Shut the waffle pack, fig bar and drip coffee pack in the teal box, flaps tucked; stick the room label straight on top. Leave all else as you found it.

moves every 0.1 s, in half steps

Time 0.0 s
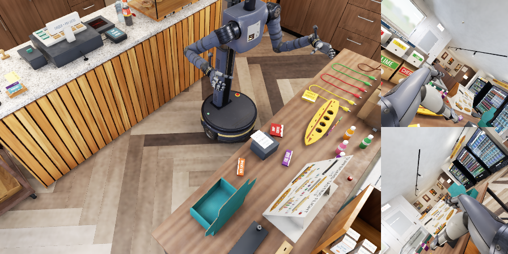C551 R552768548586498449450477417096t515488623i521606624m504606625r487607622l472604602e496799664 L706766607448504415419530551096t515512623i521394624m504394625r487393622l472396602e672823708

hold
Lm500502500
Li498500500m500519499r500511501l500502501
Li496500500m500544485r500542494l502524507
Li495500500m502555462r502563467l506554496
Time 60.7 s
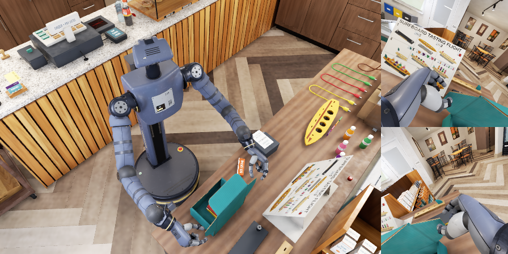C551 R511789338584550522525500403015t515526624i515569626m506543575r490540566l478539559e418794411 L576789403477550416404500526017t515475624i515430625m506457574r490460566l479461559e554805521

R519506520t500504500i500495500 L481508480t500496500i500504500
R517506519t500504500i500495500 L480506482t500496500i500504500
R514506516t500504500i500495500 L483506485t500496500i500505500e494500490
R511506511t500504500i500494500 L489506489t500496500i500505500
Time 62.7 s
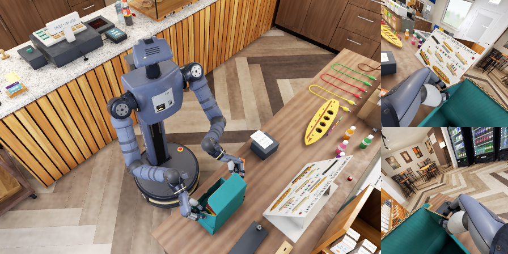C551 R512791358583550477474500404000t515539624i516553625m507543567r490540559l479540554e424813431 L556791402522550416403500474000t515460623i516446626m506456568r490460560l479461554e538807502

R528502533500516500500t501508497i502488496m500500497l500501498e523500508 L468500474500482500500m500500497r500499497l500499498
R524502525500512500500m500500497r500501498l500501498e519498505 L473500478500488500500
R513506522e502500501 L477506492500494500500m500500497l500499498
R497514524e481506501 L478514506t499492497i502513495m500499498r499499499l500499499
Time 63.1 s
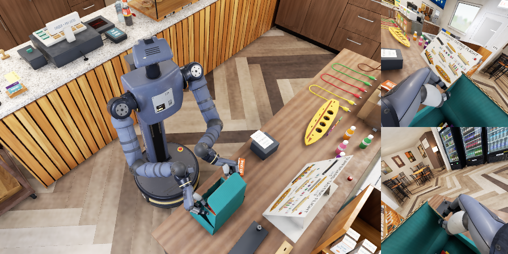C551 R515791363580550468463499407000t517538624i516555626m506543564r490542556l478541551e426813432 L551791399532550419407501463000t517461623i516444626m507456565r491459557l479460552e532805496

R484528527501498498500m500501499r499502499e467516514 L472526517
R479540531501498496500e460526526 L468536524496504499500
R475548530500496494500 L470546527494504498500t499493498m500499499r500498499l500499499
R477554525500496494500 L474552526492502500500
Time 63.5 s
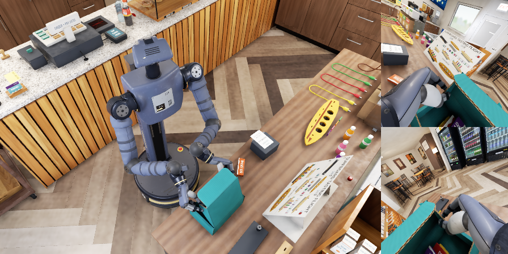C551 R509797369582546467463499407000t516538624i516555626m506544563r490543556l478541551e418818437 L546797404533547418407501464000t516461623i516444626m507455563r490458556l478459551e531811502

R479556517500496494500 L481552524492502500500
R483552510498498493500 L488548520492502498500
R488540505497498495500 L494538513494502498500
R496530501501498496500 L498526508496502499500t500491497
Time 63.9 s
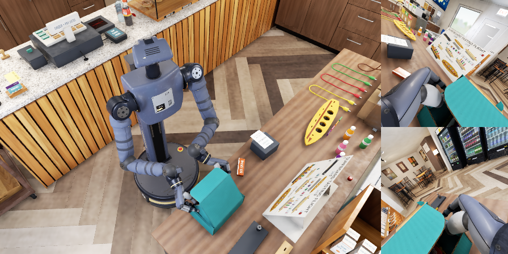C551 R505806371585541466463499407000t516538624i516553626m506544563r490543556l478541551e410823445 L543807409533541415407500463000t515462624i516446625m507455563r490457556l478458551e529816510

R498518499 L499516502e507500512
hold
hold
hold
L501502498t501495499i501506498
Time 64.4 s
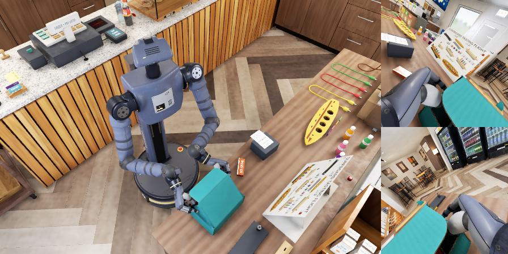C551 R504808371585540467464500407000t515538624i516553626m506544563r490543556l478541551e409823446 L543808410533540415407500464000t515462624i516446625m507455563r490457556l478458551e530816511

L498502499t501500500i500501500
Lt500501500i500499500
L497500503t500503500i500497500
L489498518500502500500t500504500i500497500
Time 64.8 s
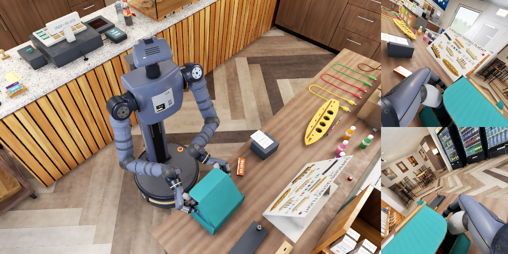C551 R504808371585541467464500407000t515538624i516553626m506544563r490543556l478541551e409823446 L542808410533541415407500464000t515463624i516443626m507455563r490457556l478458551e529817511

L483496533502504501500t500508500i499491499m500500502r500501502l500501501
L494492542504510501500t500508500i499489499m500502507r500503503l501502505
L511488543508520502500i499492500m500501504r500502506l500501504
L524486540512528503500t500504500m500501506r500501504l501502504e559492556
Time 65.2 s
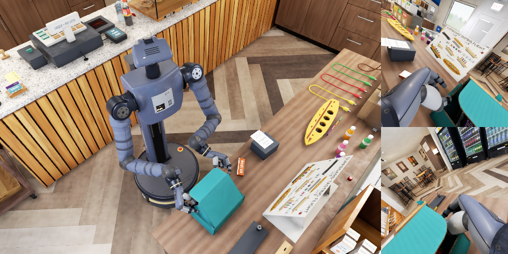C551 R504808371585541467464500407000t516538624i516553626m506544563r490543556l478541551e409823446 L541806419523545414403500475013t515472624i515433625m507456568r490460560l478460555e533818520

L532480534514530502500m500500505l501501504e567482550
L539472509522528502500m500500505r500500502l501501504e561470519
L545466481531524502500r500500502e554458478
L549460451537518502500m499500502r500500502e545444434
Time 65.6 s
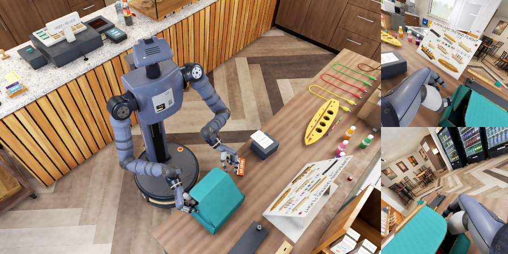C551 R504808371585541467464500407000t516538624i516553626m506544563r490543556l478541551e409823446 L549801419505561421400501494014t515474624i515433626m507456573r490460563l479461559e546812523

L552454432543514502500r500500502l500500501e535430404
L551450421545514502500m500500501r500500502e526416391
L543454419546514500500r500500502
L512476414542518499500
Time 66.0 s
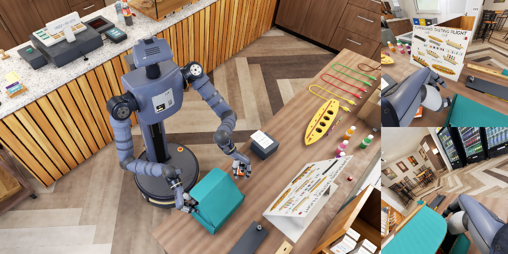C551 R504808371585541467464500407000t516537624i516553626m506544563r490543556l478541551e409823446 L559791403497584445400501506014t515474624i515433626m506456574r490460566l479461560e552795501

L478498409536520498500
L460512414531520494500
L458516426526518495500
Rt499509497i502488495m500501500 L462518444518512497500
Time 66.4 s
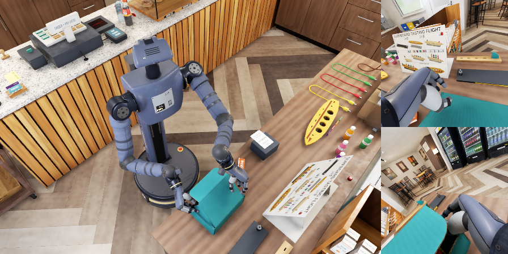C551 R504808371585541467464500407000t516537624i516552626m506544563r490543556l478541551e409823446 L551794386493594467402500520014t515474624i515433626m507456574r490460566l479461560e544781483

L464518459511508497500e474468468
L466520474e489474480
L468520487e496484491
L471518492e497492495
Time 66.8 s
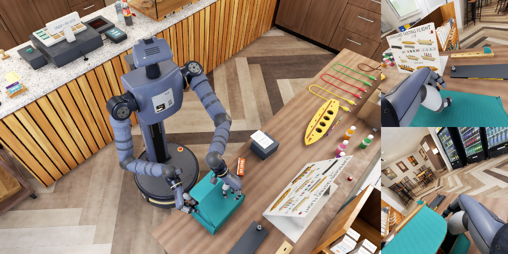C551 R504808371585541467464500407000t515537624i517552625m506545563r490543556l478541551e409823446 L544798381494595470403500522014t515474624i515433626m507456574r490460566l479461560e540775478

L477512494e495496495
L487506496
hold
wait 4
L502500501
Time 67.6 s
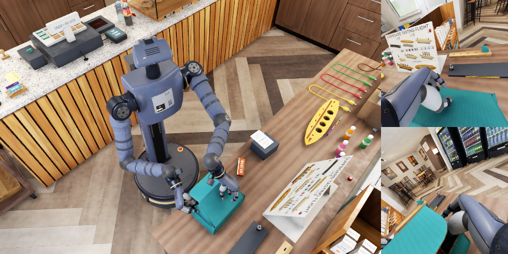C551 R504808371585541467464500407000t515537624i517552625m506545563r490543556l478541551e409823446 L541799381493595470403500522014t515474624i515433626m507456574r490460566l479461560e539775477

hold
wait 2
Rt500505499i501494498 L501502502
Rt500501500i500499500 L503504505500498500500
R499502502t500499500i500502500 L503502505
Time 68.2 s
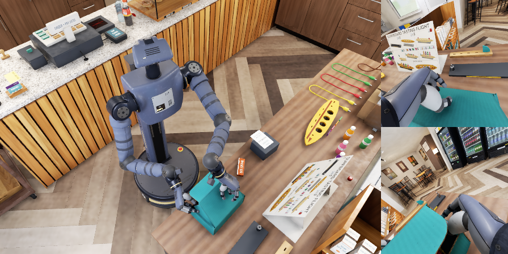C551 R504808371585541467464500407000t515536624i516553626m506545563r490543556l478541551e409823446 L542800381494595470402500522014t515473624i515433626m507456574r490460566l479461560e540775477

R495502505t500497500i500502500
R480498511t500496499i500503499e476500504
R466494518498498501500t500492500i499510499m500500502r500499502l500499501e458498503
R457490507499488504500t500491500i499513500m500498507r501496503l501497503 Lt499501501
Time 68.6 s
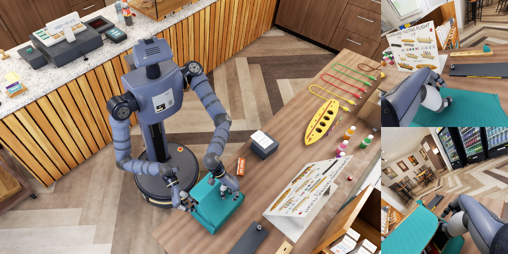C551 R500808374585542469466500406008t515530624i516560625m507545564r490542557l478541552e404823447 L542800382494595470402500521014t516473624i515433626m507456574r490460566l479461560e540775477

R456486488502476509500t500492500m500499504r500499505l501498505
R459484474503470513500t499497500m500499507r500499503
R464478471503468513500t500500501m500500505r500501505
R476458497504472516500m500500505l500500502 L500502500
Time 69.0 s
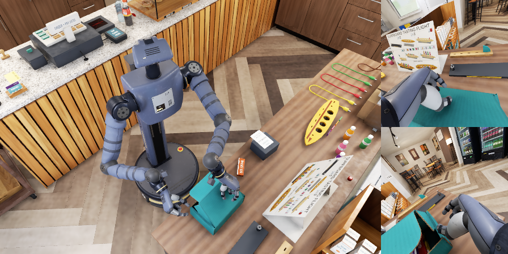C551 R491804370586550488487499401016t515525624i515568625m507544572r490541562l479539556e387813434 L542800381494595470402500521013t515472625i515433626m507456574r490460566l479461560e540775477

R486436529503480518500t500501500r500501503 Lt499503500
R497422557503488519500r500500502l500500502e497458449
R508418575501492519500e526466451
R525432582502496515500l501500502e555482459
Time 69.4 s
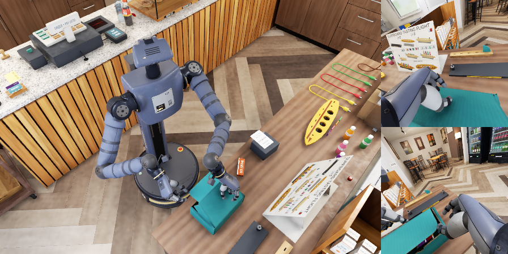C551 R491787384579561496495499400015t515526624i515568625m507544574r490541565l478539558e386804423 L542800381494595470402500521013t515473624i515433626m507456574r490460566l479461560e540775477

R541456582501498511500r500499501 Lt498503501
R556484574
R561508563
R555520549 Lt498504500
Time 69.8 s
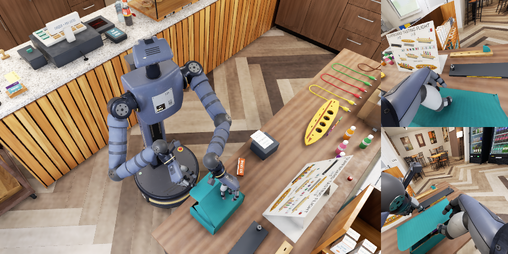C551 R501785398577564497496500400015t515526624i515568625m507544574r490540566l479539560e403806421 L542800381494595470402500521013t515473625i515433626m507456574r490460566l479461560e540775477

R544524537e539514511
R534528528e524512511
R526532518e514514516
R517534507
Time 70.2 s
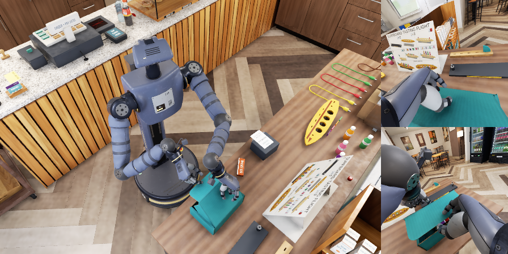C551 R509791404577564497496500400015t515526624i516568625m507544574r490540566l479539560e409809424 L542800381494595470402500521014t515473624i515433626m507456574r490460566l479461560e540776477

R511536499
R508534492i499499500 L498502501
R510534488
R511532489 L498502501
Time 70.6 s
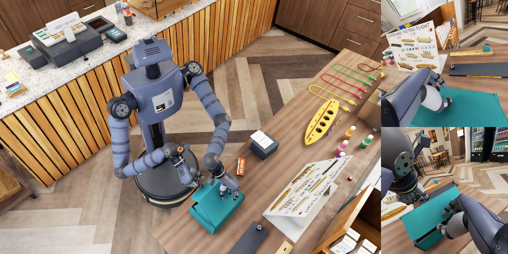C551 R512799402577564497496500400014t515526624i515566625m507544574r490540566l479539560e407812427 L541800382494595470402500522015t514475624i515433626m507456574r490460566l479461560e540776477

R513532489 L497504503
R513530489 L496506505500502500500
R511528489i500502500 L496508505500504500500
R508524492e496498499 L495510505500506500500
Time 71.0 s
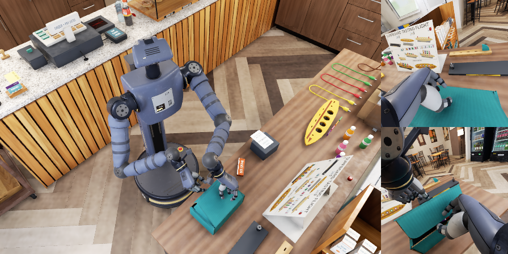C551 R514805400577564497496500400013t515526624i515565625m507544574r490540566l479539560e407813429 L540801383493595470403501523015t515474624i515433626m507456574r490460566l479461560e540777478

R508520494i500504501e496498499 L495510505500508500500
R505516495i499504501 L495510505501508496500t499502501
R502514499i499505501 L495512505500508494500t498503501
R502516499 L493512504500508494500
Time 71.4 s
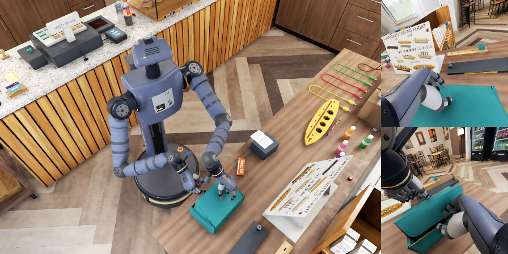C551 R515809400577564497496500400014t515526624i515565625m507544574r490540566l479539560e406813429 L539802383494595469404504529013t516472624i515433626m507456574r490460566l479461560e542779480

R503518497i499505501 L493514504499506496500
R500512500 L495516505497506495500
R493504504i500505501 L495518505498508493500t497506501
R475492510498500501500i500505501 L495520505498510491500t496506501
